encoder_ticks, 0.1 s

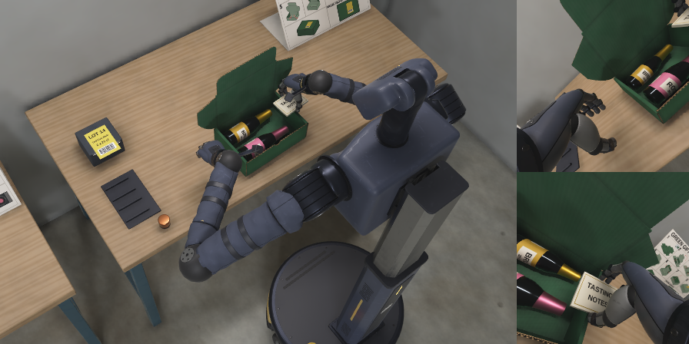R joints 27 24 -43 112 9 -88 49, 521 -117 906, 1 0 -100, 100 -5 1, 66, tips 15 5 125, 24 85 126, 7 87 125, -10 43 56, -22 41 51. L joints 20 61 -45 127 24 -61 51, 458 231 912, 9 -1 -100, -98 18 -9, 59, tips 15 -10 124, 21 -83 126, 4 -84 125, -13 -84 122, -28 -86 109. Torso joints 765. Base. Camera -375 770 2502, 39 -34 -86, -60 -80 4
2357,2327,1558,3318,2147,1042,2609,66,15,5,125,24,85,126,7,87,125,-10,43,56,-22,41,51,2273,2737,1540,3494,2317,1351,2628,59,15,-10,124,21,-83,126,4,-84,125,-13,-84,122,-28,-86,109,765,0,0,2048

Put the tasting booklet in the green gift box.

2383,2246,1515,3285,2106,1011,2618,51,15,15,124,24,81,126,6,82,125,-10,42,56,-21,41,52,2272,2737,1540,3494,2317,1352,2628,58,15,-9,124,21,-84,126,4,-84,125,-13,-84,122,-27,-85,109,765,0,0,2048
